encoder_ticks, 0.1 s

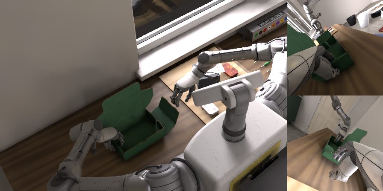R joints 41 66 -58 101 121 -42 -68, 556 -246 878, 3 26 -96, 13 95 27, 45, tips 14 20 134, 25 81 135, 7 81 135, -11 44 72. L joints 51 45 -67 88 104 -50 -60, 594 124 819, -3 -9 -100, 9 99 -9, 6, tips 17 -43 133, 24 -65 134, 7 -65 134, -11 -47 59. Torso joints 798. Base. Camera -392 584 2383, 55 -36 -75, -62 -78 -8
2513,2803,1384,3199,3425,1565,1277,45,14,20,134,25,81,135,7,81,135,-11,44,72,2629,2559,1284,3054,3226,1475,1370,6,17,-43,133,24,-65,134,7,-65,134,-11,-47,59,798,0,0,2048

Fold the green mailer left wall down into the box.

2493,2739,1406,3092,3441,1507,1188,45,14,21,134,25,81,135,7,82,135,-11,44,72,2627,2549,1283,3034,3236,1464,1363,0,18,-53,130,24,-64,134,7,-65,134,-11,-46,61,798,0,0,2048
